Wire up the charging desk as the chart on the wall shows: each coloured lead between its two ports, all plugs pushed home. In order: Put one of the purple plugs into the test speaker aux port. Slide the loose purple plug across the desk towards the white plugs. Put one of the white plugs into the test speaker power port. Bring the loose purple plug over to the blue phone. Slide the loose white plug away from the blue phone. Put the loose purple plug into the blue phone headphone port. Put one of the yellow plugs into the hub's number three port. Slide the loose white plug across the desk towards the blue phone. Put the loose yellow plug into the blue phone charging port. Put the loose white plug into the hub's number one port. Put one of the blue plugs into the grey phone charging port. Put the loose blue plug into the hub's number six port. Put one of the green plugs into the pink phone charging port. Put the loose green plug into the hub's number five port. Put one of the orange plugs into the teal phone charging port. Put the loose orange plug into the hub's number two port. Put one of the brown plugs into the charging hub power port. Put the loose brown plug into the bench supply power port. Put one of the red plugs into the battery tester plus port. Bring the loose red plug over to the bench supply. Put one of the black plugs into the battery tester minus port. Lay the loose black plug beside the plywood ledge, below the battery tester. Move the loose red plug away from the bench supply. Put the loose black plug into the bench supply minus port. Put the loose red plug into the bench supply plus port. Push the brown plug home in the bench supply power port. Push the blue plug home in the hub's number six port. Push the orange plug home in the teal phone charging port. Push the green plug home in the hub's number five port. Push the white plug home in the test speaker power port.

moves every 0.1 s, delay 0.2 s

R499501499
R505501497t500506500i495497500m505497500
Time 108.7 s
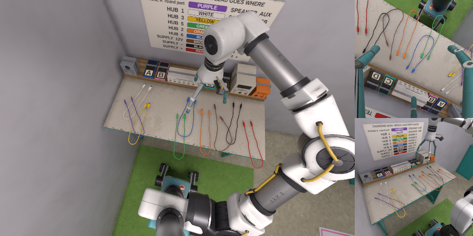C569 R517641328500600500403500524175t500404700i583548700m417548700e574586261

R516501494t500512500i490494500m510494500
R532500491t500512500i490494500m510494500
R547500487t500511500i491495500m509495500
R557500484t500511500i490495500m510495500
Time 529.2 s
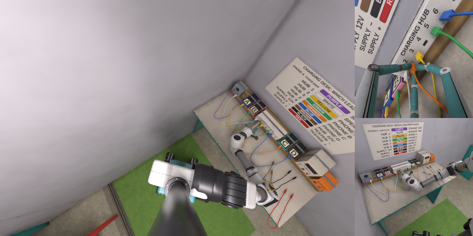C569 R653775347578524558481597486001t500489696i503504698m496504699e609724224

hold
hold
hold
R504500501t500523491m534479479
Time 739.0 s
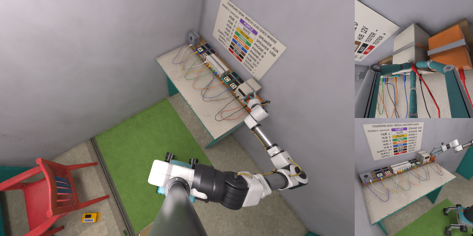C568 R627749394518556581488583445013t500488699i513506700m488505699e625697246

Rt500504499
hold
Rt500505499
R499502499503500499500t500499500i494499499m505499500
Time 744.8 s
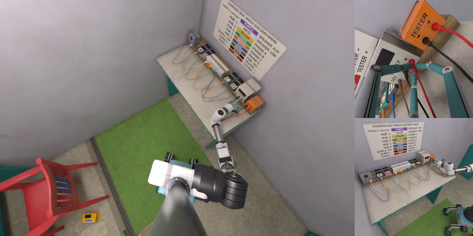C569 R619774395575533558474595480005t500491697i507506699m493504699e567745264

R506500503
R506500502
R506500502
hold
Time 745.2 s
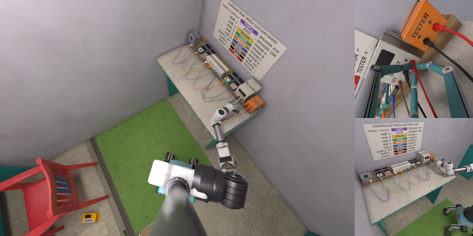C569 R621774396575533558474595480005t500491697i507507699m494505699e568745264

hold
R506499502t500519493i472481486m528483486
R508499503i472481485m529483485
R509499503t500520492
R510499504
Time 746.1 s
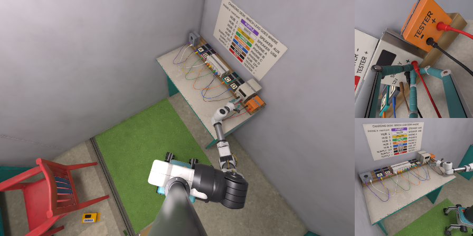C569 R623774396574533559474595480000t500494696i495509696m497500697e569744265

Rt500491504i507492504m497504502
hold
R504500498t500492503i515503503m488509502
R498500500500500500500t500494502i515502500m489510502
R496500501i515500499m489509501
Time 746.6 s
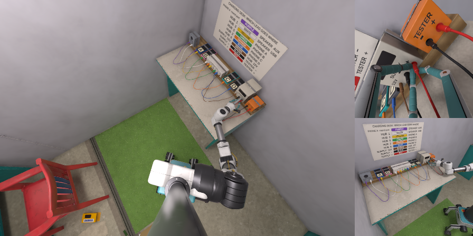C569 R623774396574533559474595480005t500489698i500509700m493501699e569744264

R495501501500499500500t500492502i508497500
Ri501497500
Rt500493501i498498500
R497500500501501499500t500495501m499500500
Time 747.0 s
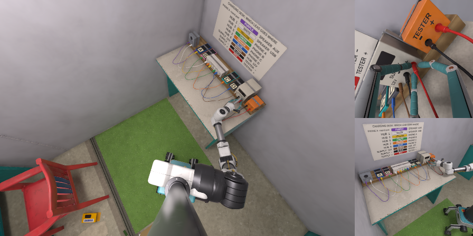C569 R622774397574533559474594480022t500486699i516509699m483511700e568744265

R497500499502503497500t500495502m500499500
R495501497503504495500m501499500
R491502494504505494500t500498501m501498500
R488502492504506494500m501498500
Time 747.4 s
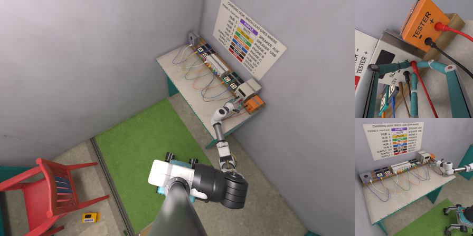C569 R621774396575531558475595481023t500482700i514508699m484511700e566744266

R485502491505507494500t500503499
R487501492504506494500t500504499m501499500
hold
hold
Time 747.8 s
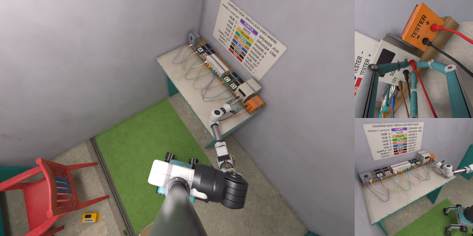C569 R618774394581523554481597488021t500482700i514508699m485508699e563745267

Rm500499501
R499501499
hold
Rt500503499i498499500m504498499
R499500499t500506500i496498500m506497499
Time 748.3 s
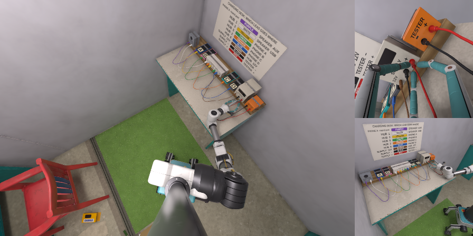C569 R617774393583520552483598489019t500484700i514508699m486507700e562745267

R499500498m506497499
Rt500504500i496498500m505498500
Rt500505500i496498500m504498500
Rt500505500i496498500m504498500
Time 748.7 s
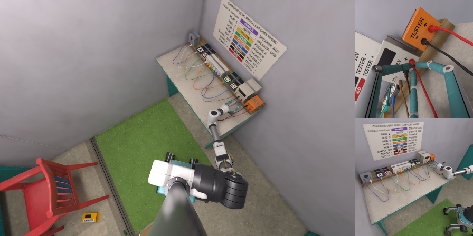C569 R617774392583520553483598489007t500490700i510505699m493504699e562745267

Rt500501500i496498500m504497500
Rt500499500i496498500m504497500
Ri495498500m505496500
Ri495498499m506496499
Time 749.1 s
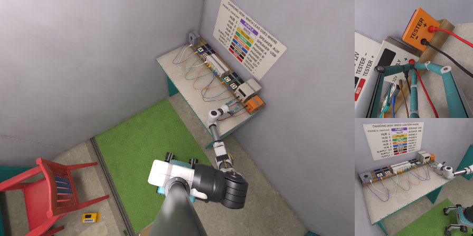C569 R617774392583520553483598489001t500492700i507503700m495503700e563745267

Ri494497500
Ri493497499
hold
Rt500506498i492497496m509495496
R502500502t500513495i484492492m517491492
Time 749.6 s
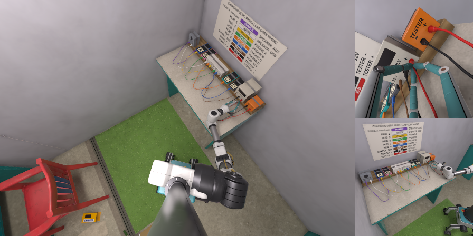C569 R617774392583520552483598489000t500491700i505502701m496501701e563745266

Rt500516494i480490490m521489490
R503499503t500509497i487494494m514493494
R504499503t500507498i488494495m512493495
hold
hold
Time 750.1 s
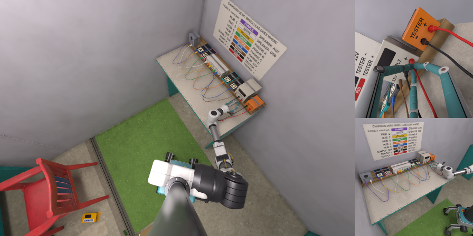C569 R617774393583520553483598489000t500493699i505502700m496502700e563745267

R506499503
R507499503
R508499503
R509499504
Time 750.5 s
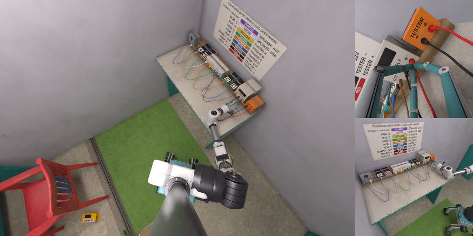C569 R617774393583520553483598489000t500493699i505502700m496502701e563745267

hold
hold
hold
hold
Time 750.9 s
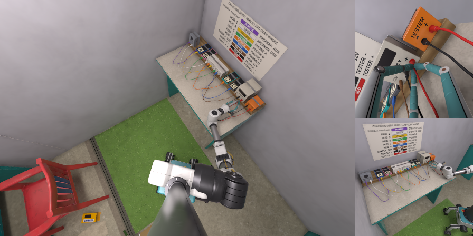C569 R619774393583520553483598489000t500494699i505503700m496502700e564745268

R502499500t500505498i490495496m510494496
R499499498t500499499i498499497m502499497
Rt500492500i506504499m492504499
R498499498t500490501i509506500m489506500
R495500497t500492501i510506501m489506500
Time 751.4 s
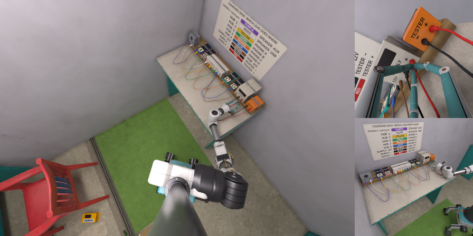C569 R618774393583520553483598489000t500492699i505503699m496503700e564745267

R492500496i505503500m493504500
R487499494m496502500
R483496491499500501500
R481489490496500506500
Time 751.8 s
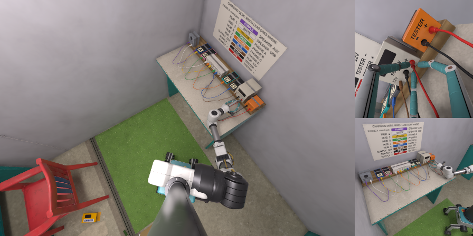C569 R616774392583520552483598489022t500483700i515509699m484509699e562745266

R483482490493500512500m501500500
R486476492490500516500m502499500
R487472493490500516500t500496500i503501500m499501500
R481466489492500512500t500491500i508504500m493504500
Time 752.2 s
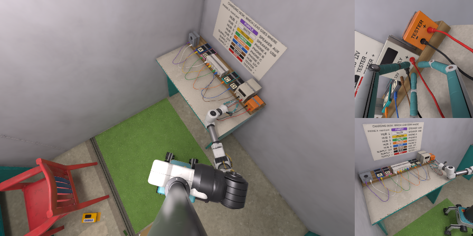C569 R611770389581529551475596484022t500483700i515509699m484510699e558747263

R474460484t500486500i512507500m488507500e483504498
R466455479t500484500i514508500m486508500
R465454477i510506500m489506500
R469459480t500494500m494503500
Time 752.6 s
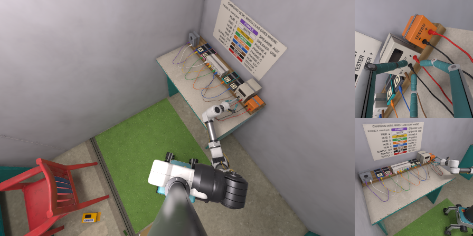C569 R604760385575544549463590476045t500471700i525514699m475514700e552749262

R476469485
R485481491
hold
hold
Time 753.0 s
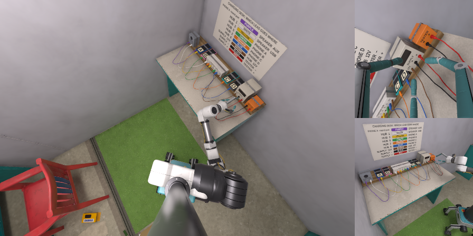C569 R595747379575544549463590476062t500462700i532519699m467519700e548749262

hold
hold
R500502502501500499500t500506500i495497500m505497500
R501505505t500512500i491495500m510494500
R502508509502500498500t500512500i490494500m511494500
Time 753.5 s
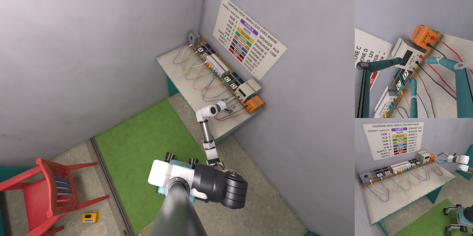C569 R594745378576544548463590476062t500462700i532519699m467519700e548749262

R503509511502500497500t500513500i490494500m511494500
R504511513502500496500t500513500i490494500m511494500
R505512515503500495500t500506500i490494500m509495500
R506515517503500495500t500505498i494497498m506496498
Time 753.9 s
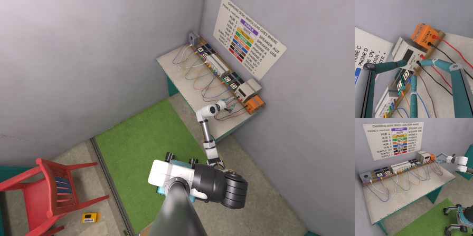C569 R595748382577541549465591478031t500479700i520511699m481511700e549749263

R507516520504500495500t500503500i499500500m501499500
R507517522504500494500t500502500i498499500m502499500
R508519523504500494500t500507498i491494497m510495497
R508520525504500494500t500501500i500500501m501500500
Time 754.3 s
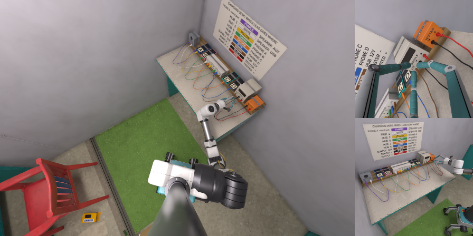C569 R598752388579535550470594482015t500486699i513508699m488507699e552748266

R509520526504500494500t500499501i502501501
R509521526504500493500
R509521525504499494500
R509520524503499495500
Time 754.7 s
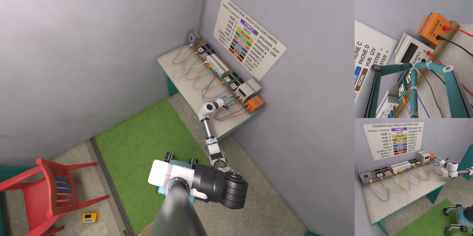C569 R601758396582527551477596486012t500488699i511506699m490506699e553745272

R509519521502499497500
R507519518
R505519514
R504519509
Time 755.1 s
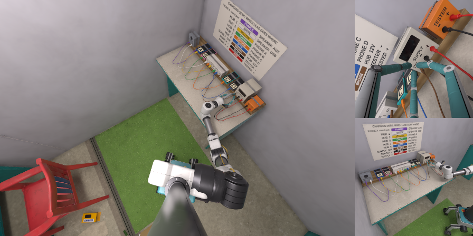C569 R605764404583520552483598489013t500487700i512506699m489507699e555742279

R503518505
R503517502500500500500
R502514502
R501511501
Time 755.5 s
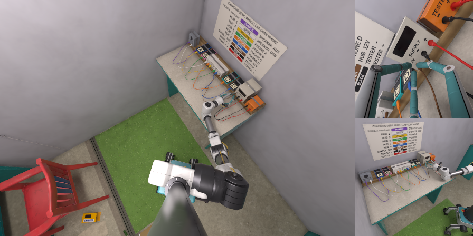C569 R607770407583520552483598489013t500487700i512506699m489507699e555740282

R500509501
hold
hold
hold
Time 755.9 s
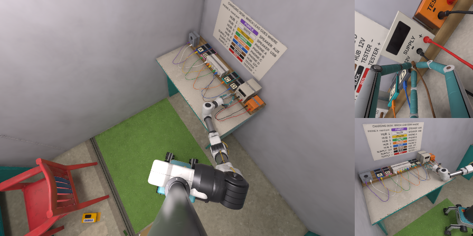C569 R607774408583520552483598489013t500487700i512506699m489507699e554739284

Ri499501501
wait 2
R501501499t500505500i495498500m503498501
R502502499i494497500
Rt500505500m504497500
Rt500505500i495497500m505497500
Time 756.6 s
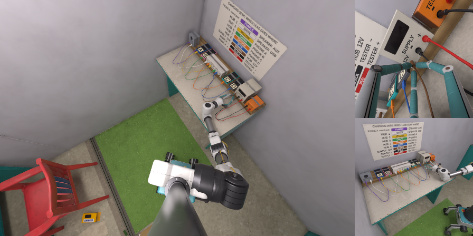C569 R608774408583520552483598489008t500490700i509505700m490506700e555739284

Rt500505500i495497500m505497500
Rt500506499i494496499m505497499
Rt500507499i494496499m507496499
hold
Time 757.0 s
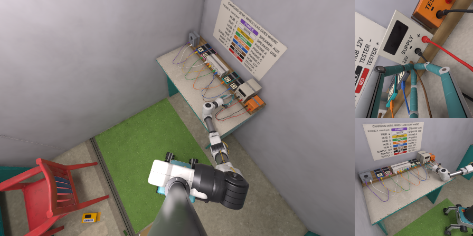C569 R608774408583520552483598489001t500494700i505503701m493504701e555739284

Rt500504499i495496498m505497498
Rt500511496i486491494m513491494
R501500501t500517492i478487489m521487489
R502500501t500521491i474484486m526484487
R503499502
R503498503t500517493i480487490m521487490
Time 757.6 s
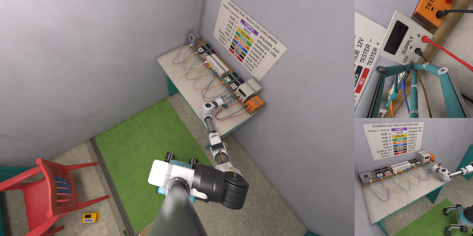C569 R608774408583520552483598490000t500495700i503503701m494504701e555739284

R504498503t500511496i487491494m513491494
Rm512492495
hold
hold
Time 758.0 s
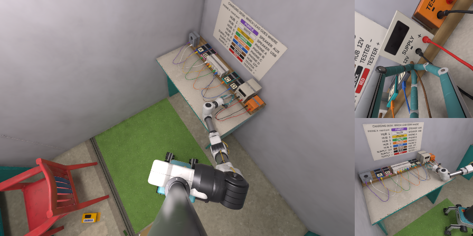C569 R609774408583520552483598489000t500495700i503503701m495504701e555739285

R504500503
R505500503
R506499504
R507499504
Rt500510497
hold
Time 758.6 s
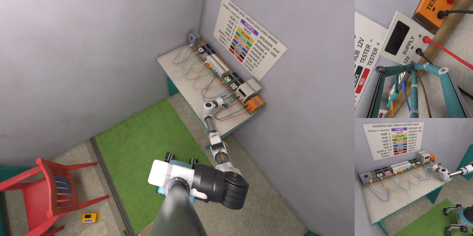C569 R609774409583520552483598489000t500496700i503504701m495505701e556739285

R507500504
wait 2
R508500505
hold
R509499505
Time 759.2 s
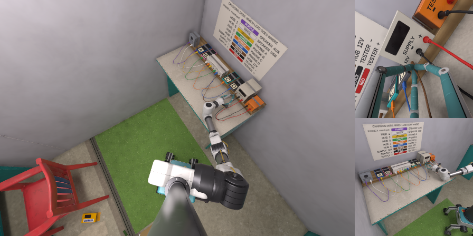C569 R610774409583520552483598489000t500496700i503504701m495505701e557739285

hold
hold
hold
R504500502t500507497i489491495m510492495
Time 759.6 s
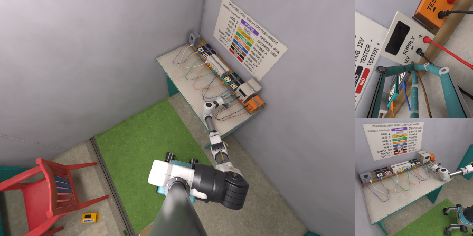C569 R610773409583520552483598489000t500496700i504504701m495505701e557739285

R500500499t500499498i498496497m502496497
R499500499t500490500i508502499m493501499
R498500498t500488500i511505499m490503499
R495499498t500489501i511506500m490504500
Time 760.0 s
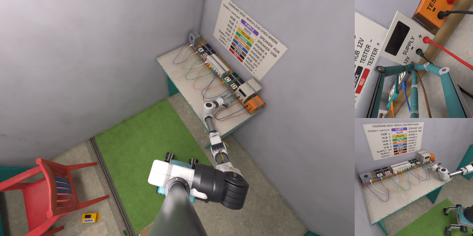C569 R609774408583520552483598489002t500493699i505504699m494505699e556739284

R492499496t500496500i508504500m495503500
R487498493m499501500
R483496490499500501500i503501500
R481490489496500506500i501501501
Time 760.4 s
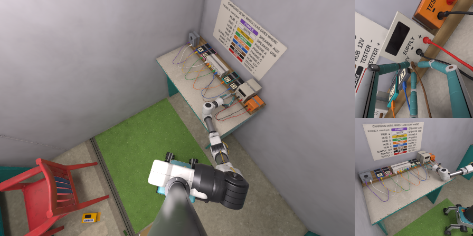C569 R607773407583520552483598489023t500483699i516509699m485509699e554740283

R482482490493500512500i499500500
R486475491491500516500i498499500
R489471491490500516500t500501500i498499500m501499500
R491471482493500512500t500503499i496498499m504498499
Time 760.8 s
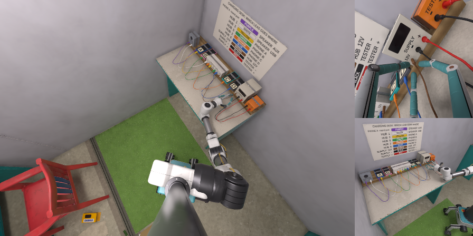C569 R601769404580532550473595483023t500483699i516509699m485509699e551743278

R493471471496500506500t500508498i490494497m510494497
R495472460t500500501i499499500m500500501
R495471457t500497501m497502501
R496476462i505503502
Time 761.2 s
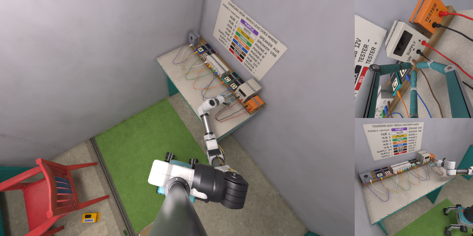C569 R599760396576544549463590477009t500488698i509505698m491505698e549746272

R496481471
R498489483
R498495492
hold
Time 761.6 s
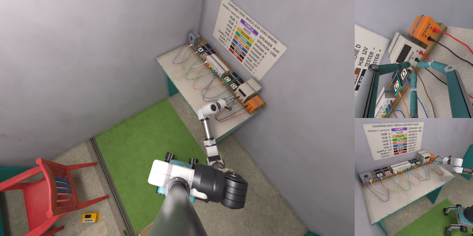C569 R598753385576544549463590477019t500484699i514508700m486508699e549748265

hold
hold
hold
hold
B504504500
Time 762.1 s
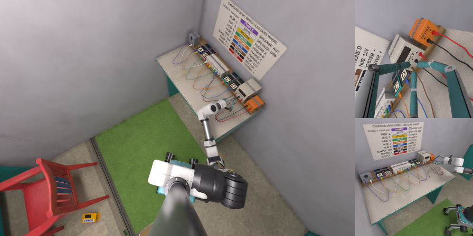C569 R598753385576544548463590477019t500484699i514508700m486508699e549748265

B511511500
B520520500
B527528500
B533534500
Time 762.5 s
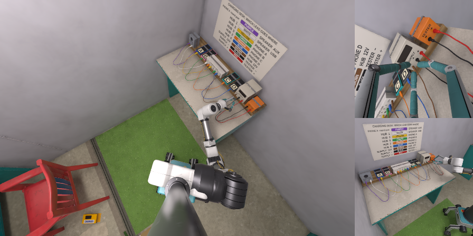C568 R596753386576544548463590477019t500484699i514508700m486508699e546748266

B539539500
B543543501
B546546501
B548548500
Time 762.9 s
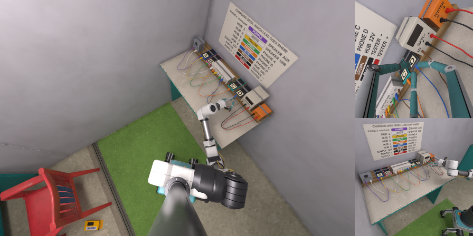C569 R597753385576543548463590477019t500484699i514508700m486508699e548749265

B549548500
B548548500
B545545501
B541541501
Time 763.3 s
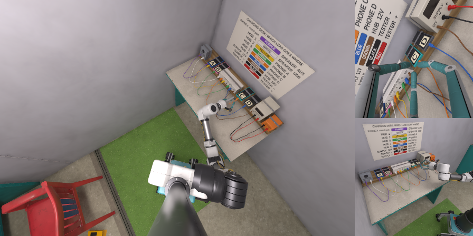C569 R599753384576543548463590477019t500484699i514508700m486508699e550749264

B535535500
B529529500
B521522500
B514514500
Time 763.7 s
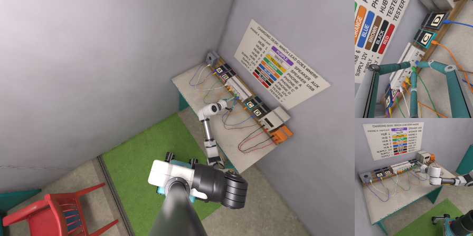C569 R601753383576543548463590477019t500484699i514508700m486508699e553749262

hold
hold
hold
hold
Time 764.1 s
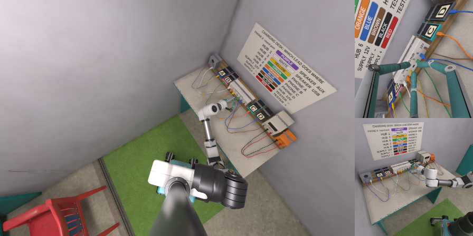C569 R601753383576543548463590477019t500484699i514508700m486508699e553749262

hold
hold
hold
hold
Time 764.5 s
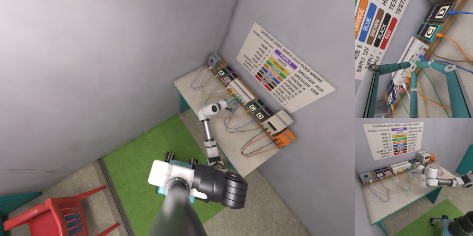C569 R600753384576544548463590477019t500484699i514508700m486508699e551749263

hold
R499500499
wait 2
R503505501501500498500t500501500i498499500m501499500
R509510504502500496500t500506498i493496497m507496497
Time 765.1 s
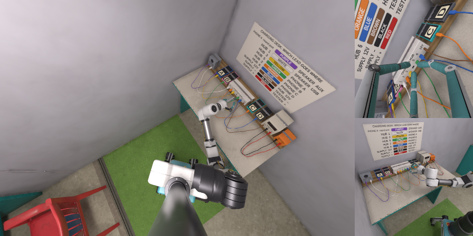C569 R599753384576544548463590477019t500484699i514508700m486508699e551749263

R515516506504500493500t500502500i498499500m501499500
R521520508505500491500t500503499i496498499m503498499
R525524510507500489500t500507498i490494497m509495497
R528528512507500488500t500501500i499499500m501500500
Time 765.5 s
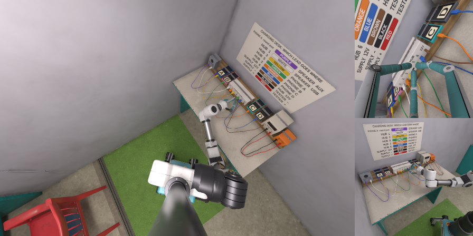C569 R604757386579537549469593480012t500487699i510506699m489506698e554749263

R528531512507500489500t500497502i505503502m496502502
R525532511506500491500
R518531508
R511528505
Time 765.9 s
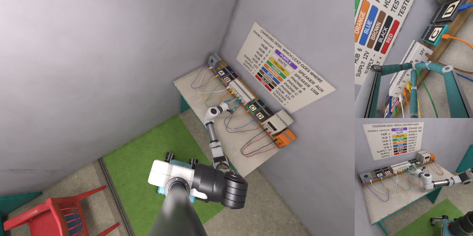C569 R614765390583523551481597488012t500487700i511506699m489506699e561747264

R506523503
R503517501
R501511501500500500500
R500506500m500501501
